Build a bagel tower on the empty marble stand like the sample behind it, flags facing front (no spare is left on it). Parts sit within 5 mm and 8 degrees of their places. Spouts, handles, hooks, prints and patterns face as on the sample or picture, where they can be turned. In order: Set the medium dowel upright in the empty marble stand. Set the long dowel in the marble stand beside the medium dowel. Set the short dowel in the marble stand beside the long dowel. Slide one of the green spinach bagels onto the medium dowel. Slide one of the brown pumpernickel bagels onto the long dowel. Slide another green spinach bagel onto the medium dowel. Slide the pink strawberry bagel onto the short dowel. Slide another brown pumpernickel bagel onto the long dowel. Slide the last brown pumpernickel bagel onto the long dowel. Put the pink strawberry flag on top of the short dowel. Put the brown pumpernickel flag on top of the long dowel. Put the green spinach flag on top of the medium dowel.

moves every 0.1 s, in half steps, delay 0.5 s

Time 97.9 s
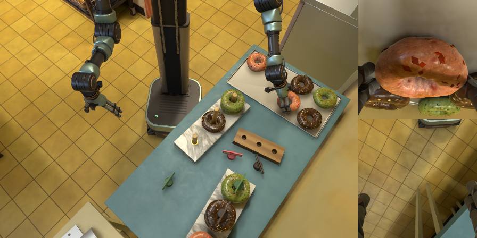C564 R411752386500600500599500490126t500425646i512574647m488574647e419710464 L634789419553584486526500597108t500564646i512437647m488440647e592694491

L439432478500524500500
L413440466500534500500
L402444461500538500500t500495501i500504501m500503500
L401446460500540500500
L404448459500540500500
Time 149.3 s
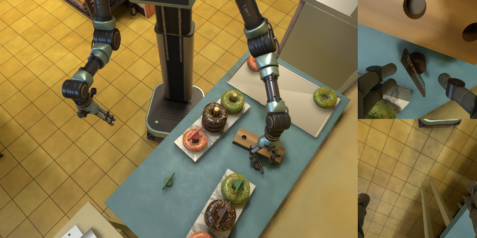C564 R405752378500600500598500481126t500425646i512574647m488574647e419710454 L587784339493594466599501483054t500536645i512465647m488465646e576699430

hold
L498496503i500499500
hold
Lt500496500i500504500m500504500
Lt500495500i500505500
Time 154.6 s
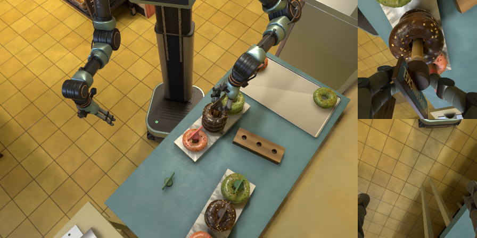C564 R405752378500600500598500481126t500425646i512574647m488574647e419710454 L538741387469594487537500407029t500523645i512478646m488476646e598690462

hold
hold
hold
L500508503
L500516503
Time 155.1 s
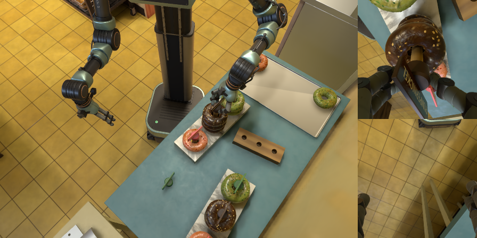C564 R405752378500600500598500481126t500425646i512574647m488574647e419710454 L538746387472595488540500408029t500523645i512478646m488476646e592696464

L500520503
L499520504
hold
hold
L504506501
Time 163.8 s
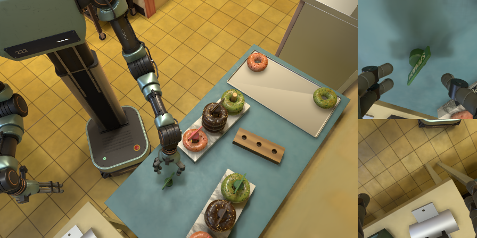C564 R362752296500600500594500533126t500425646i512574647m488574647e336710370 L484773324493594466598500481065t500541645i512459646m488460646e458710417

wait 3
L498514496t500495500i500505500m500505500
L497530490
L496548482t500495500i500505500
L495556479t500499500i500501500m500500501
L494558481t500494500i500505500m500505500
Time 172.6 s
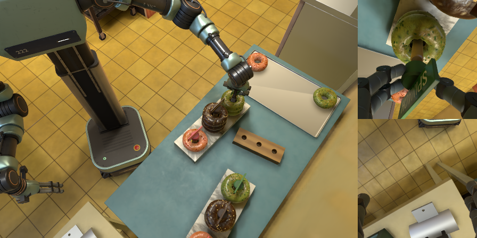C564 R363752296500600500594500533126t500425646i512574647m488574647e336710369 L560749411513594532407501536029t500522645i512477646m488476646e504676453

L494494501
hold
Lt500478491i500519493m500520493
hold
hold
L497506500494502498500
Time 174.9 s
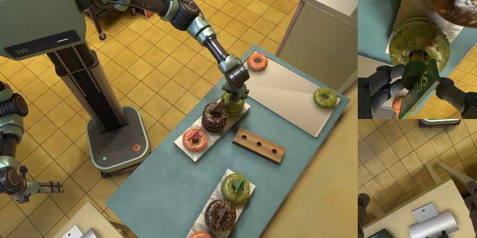C564 R362752296500600500594500533126t500425646i512574647m488574647e336710369 L560758411515595526407504538029t500522645i512477646m488476646e501680453

L499500502
hold
hold
hold
L498500503t500489496i500509497m500510497
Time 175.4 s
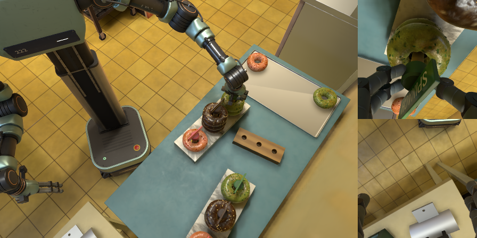C564 R362752296500600500594500533126t500425646i512574647m488574647e336710369 L560759411515595526408505538029t500522645i512478646m488476646e501680453

Lt500501500i500501500m500501500
Lt500501500i500499500m500499500
Lt500502500i500497500m500497500
Lt500503500i500496500m500496500
Lt500509500i500492500m500492500
Lt500514500i500487500m500488500
Lt500511500m500491500
hold
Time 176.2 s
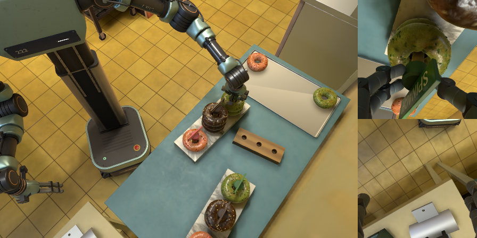C564 R363752296500600500594500533126t500425646i512574647m488574647e336710369 L560759411515595526407504538033t500525645i512476646m488474646e501680453

L497494500i500498500
L497486498t500506500i500494500m500494500
L495472494i500495501
L491454488
L489434485498498499500
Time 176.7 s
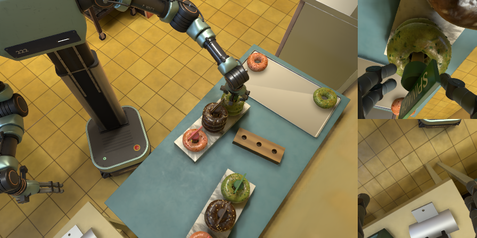C564 R363752296500600500594500533126t500425646i512574647m488574647e336710369 L560759411515595526407504538059t500538645i512463646m488463646e501680453

L491418486
L494410491
L495424496500500500500
L494442501
L496466502
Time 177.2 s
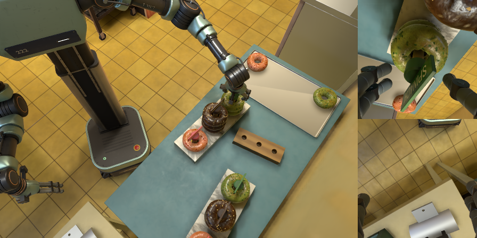C564 R363752296500600500594500533126t500425646i512574647m488574647e336710369 L559751408515595526407505537070t500544645i512457647m488457646e504675455

hold
L496496502
hold
hold
L501496516504498501500
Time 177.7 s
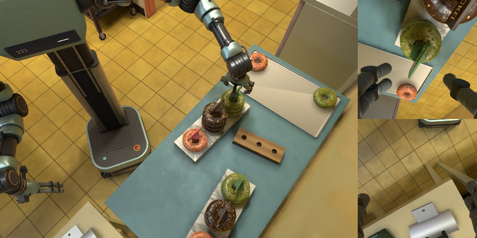C564 R363752296500600500594500533126t500425646i512574647m488574647e336710369 L559734407516595526407505537070t500544645i512457647m488457646e510660459

L506496532509496502500
L511494555515492506500
L515490578523488509500
L514484592526484512500
L511480597528484513500
L506476596527484515500
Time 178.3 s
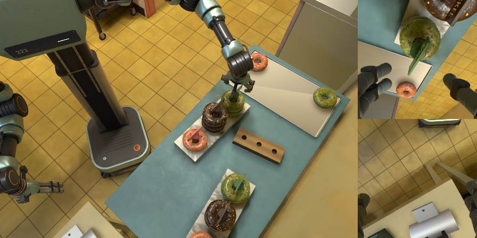C564 R363752296500600500594500533126t500425646i512574647m488574647e336710369 L559734409514595529407503536070t500544645i512457647m488457646e510659459

L500472594527482515500
L495470588524482515500
L491468583523482517500
L492472566518484513500
L492478548513488509500
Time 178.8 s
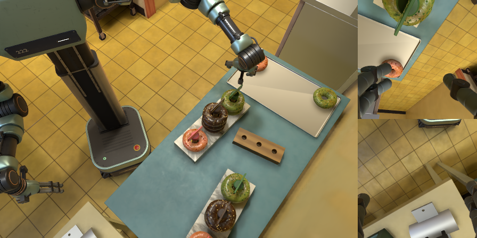C564 R363752296500600500594500533126t500425646i512574647m488574647e336710369 L563731432499587549404486523070t500544645i512457647m488457646e511657459

L493486527508494506500
L493492512
hold
hold
hold
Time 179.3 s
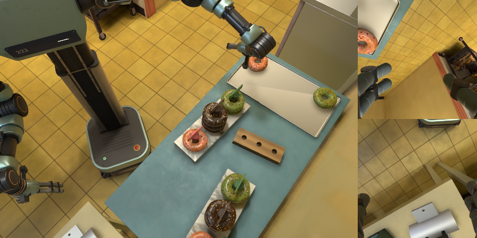C564 R363752296500600500594500533126t500425646i512574647m488574647e336710369 L562724450481576562404472505070t500544645i512457647m488457646e511655459

hold
hold
L495498504
hold
hold
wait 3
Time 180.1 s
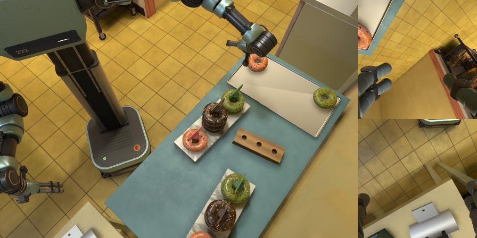C564 R363752296500600500594500533126t500425646i512574647m488574647e336710369 L561724452480575563404471504070t500544645i512457647m488457646e511655459

hold
hold
hold
hold
hold
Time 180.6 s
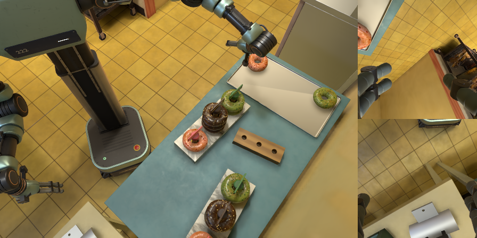C564 R363752296500600500594500533126t500425646i512574647m488574647e336710369 L561724452480575563404471504070t500544645i512457647m488457646e511655459

hold
hold
hold
hold
hold
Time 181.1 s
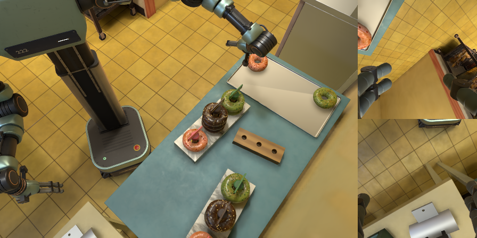C564 R363752296500600500594500533126t500425646i512574647m488574647e336710369 L561724452480575563404471504070t500544645i512457647m488457646e511655459

done
